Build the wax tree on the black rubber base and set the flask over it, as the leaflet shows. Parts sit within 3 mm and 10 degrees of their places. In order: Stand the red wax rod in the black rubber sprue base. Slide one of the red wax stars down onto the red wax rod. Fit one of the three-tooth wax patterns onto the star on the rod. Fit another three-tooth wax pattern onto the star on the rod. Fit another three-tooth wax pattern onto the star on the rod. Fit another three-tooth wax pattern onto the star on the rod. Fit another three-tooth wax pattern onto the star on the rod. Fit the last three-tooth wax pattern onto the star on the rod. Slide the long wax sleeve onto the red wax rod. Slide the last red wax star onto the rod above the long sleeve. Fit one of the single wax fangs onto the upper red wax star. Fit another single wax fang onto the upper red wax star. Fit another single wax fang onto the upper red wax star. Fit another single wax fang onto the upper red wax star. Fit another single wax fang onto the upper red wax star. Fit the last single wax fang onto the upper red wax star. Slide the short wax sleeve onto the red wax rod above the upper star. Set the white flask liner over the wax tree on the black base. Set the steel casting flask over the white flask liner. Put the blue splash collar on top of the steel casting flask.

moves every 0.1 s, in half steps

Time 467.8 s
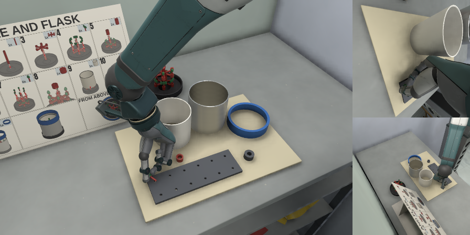C547 R486641337491578438566551555004t521521625i520538612m505540564e529518325

R508496496507500514500
R505498497506498515500
R507498495506498515500
R505498497506498515500
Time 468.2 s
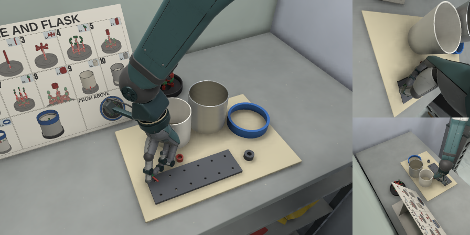C547 R488641337483580442560555558004t521521625i520538612m505540564e530511324

R505498497506498515500
R507498498507498514500
R506498499507498514500
R504498498507498514500
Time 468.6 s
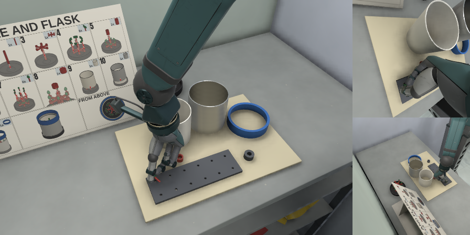C547 R488640336476580446553558562004t521521625i520538612m505540564e532506324

R504498498507498514500
R504500498507498514500
R503500500507498514500
R500498500507498514500
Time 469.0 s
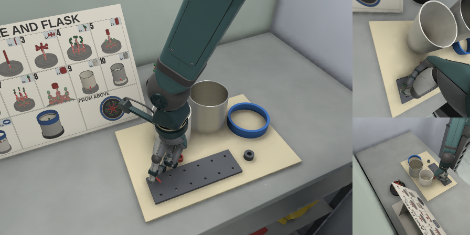C547 R489640336468580449546560566004t521521625i520538612m505540564e533503323

R500498500507498514500
R500498500507498514500
R500500500505498512500
R500500500505498509500
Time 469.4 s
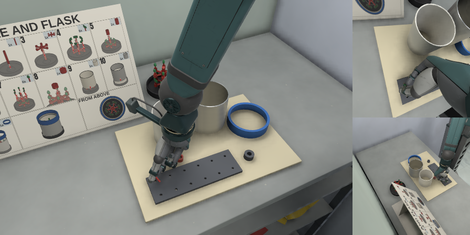C547 R488640336462579452539561569004t521521625i520538612m505540564e534501323

hold
R502500501502500504500
hold
R500500500
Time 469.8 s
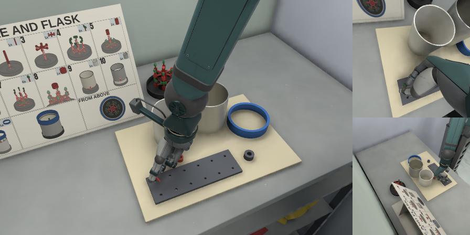C547 R488640336459579454537561571004t521521625i520538612m505540564e534501323

hold
hold
R500500500500500503500
R500500500502498504500
R501498498504498508500
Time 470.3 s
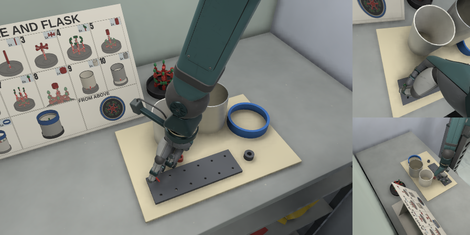C547 R488640336458578454535561571004t521521625i520538612m505540564e534500323

R501498498505498509500
R500500500507498511500
R500502500505498512500
R500502500507498514500
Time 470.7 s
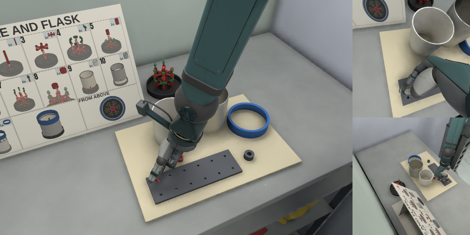C547 R488640336454577456530560574004t521521625i520538612m505540564e534500323

R500500500507498514500
R502500501507498514500
R502500501507498514500
R500500500509498515500
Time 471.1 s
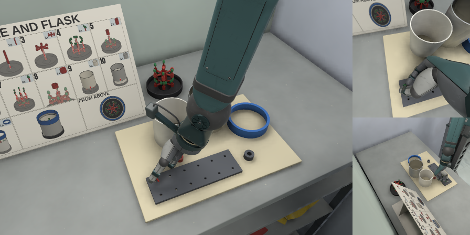C547 R488640337446574460523559578004t521521625i520538612m505540564e534500323

R500500500509498515500
R500502500507498514500
R500502500507498514500
R499502502509498515500
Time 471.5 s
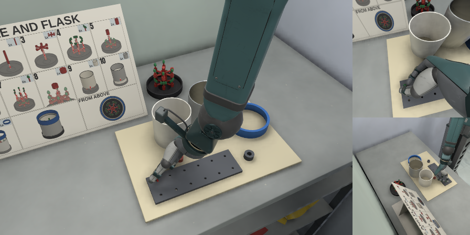C547 R487640337440571463515556581004t521521625i520538612m505540564e533502323

R499500502509498515500
R500502500507498514500
R500502500507500514500
R500502500509498515500
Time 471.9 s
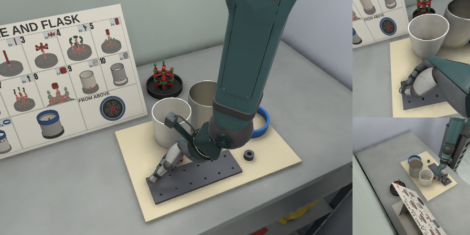C547 R487640337433566466509552585004t521521625i520538612m505540564e532505324

R500500500509498515500
R500502500507498514500
R500500500507498514500
R500502500509498515500
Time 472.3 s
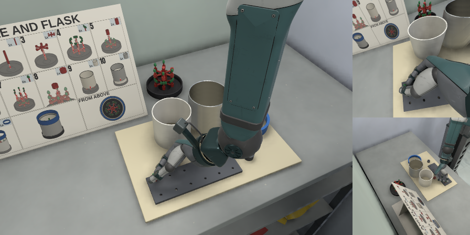C547 R486640337428561469503548588004t521521625i520538612m505540564e531508324

R500502500509498515500
R499502502507500514500
R500500500507500514500
R500500500507498511500
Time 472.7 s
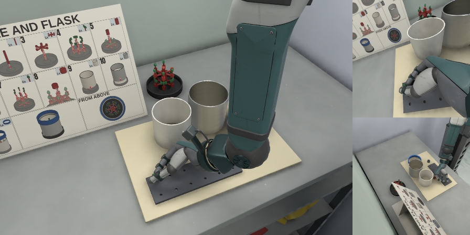C547 R486640337422556472498543590004t521521625i520538612m505540564e530513325

R500502500506498508500
R500502500505500507500
R500500500503500505500
hold
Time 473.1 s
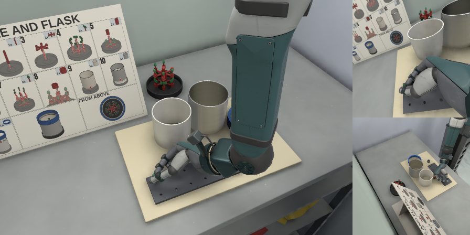C547 R486640337420553473495539592004t521521625i520538612m505540564e530515325

hold
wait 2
R502502501
hold
R500502500
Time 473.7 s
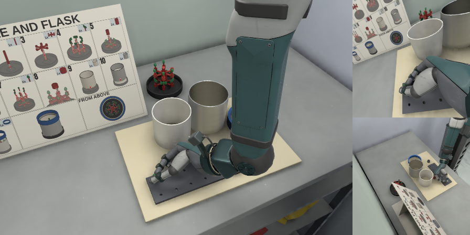C547 R486640338419553473495539592004t521521625i520538612m505540564e530516325

R500502500
R500502500
R500502500502500501500
R500504500
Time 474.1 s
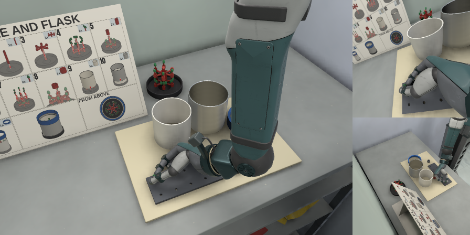C547 R486641337419552473494538592004t521521625i520538612m505540564e529517325

hold
R500504500
hold
hold
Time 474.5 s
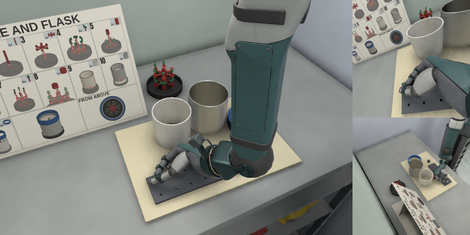C547 R486642338419552473494538592004t521521625i520538612m505540564e529517325

R501504498
hold
hold
R501504498
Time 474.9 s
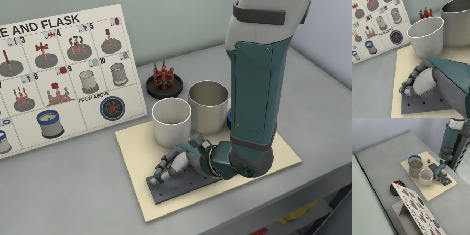C547 R486642338419553473494538592004t521521625i520538612m505540563e529518326

hold
hold
Rt501497500
hold
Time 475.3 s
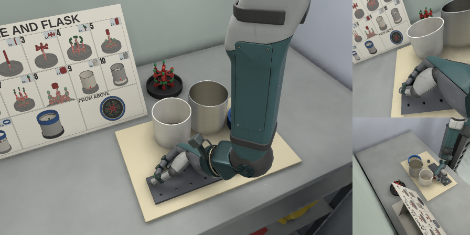C547 R486642338419553473494538592004t521520625i520538612m505540563e529518326

hold
Rt501497500
Rt501497500
Rt501497500
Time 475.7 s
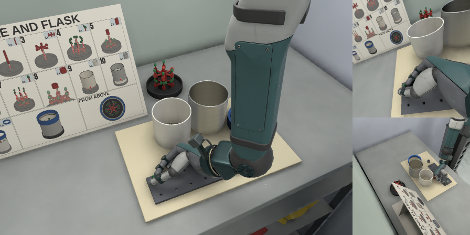C547 R486642338419553473494538592009t522516625i520538612m505540563e529518326

Rt500497500
Rt500497500
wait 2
R504504498m500501502
R505502497m500502502
R505500497m500502503
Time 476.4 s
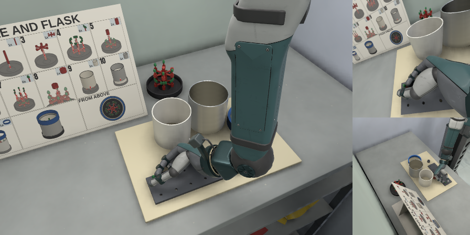C547 R486642338419553473494538592011t522513625i520538612m505540564e529517326

R505500497
R504496498m500501501
R503490500m501499499
R500482500m501498497
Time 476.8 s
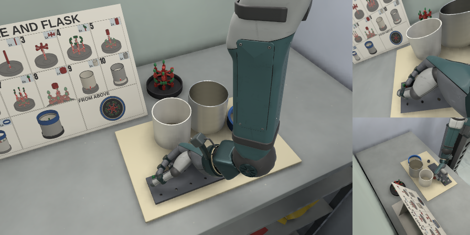C547 R487641337419553473494538592012t522513625i520538612m506542566e530516326

R500476500498502499500m500498498
R501476498495502491500t499499500
R501476498490500481500m499500500
R504480498481502466500
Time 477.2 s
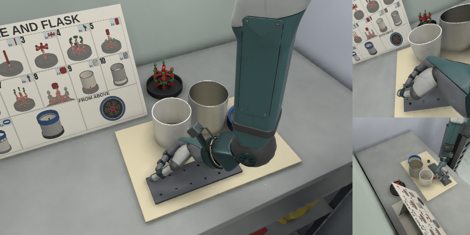C547 R487636337423557472497542591011t522513625i520538612m506540564e531508325

R505486497474502453500
R503492497470500442500
R498496499468500435500
R493502502470500439500
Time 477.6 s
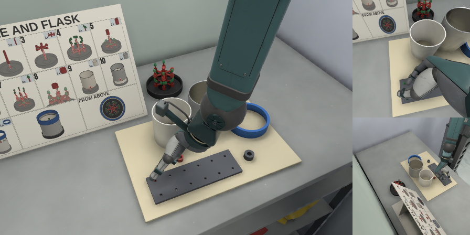C547 R489635336443573461515555582012t521512625i520538612m505540564e536496322

R488506505475500448500
R489510507480498461500
R492508506486498473500
R497506503493498486500
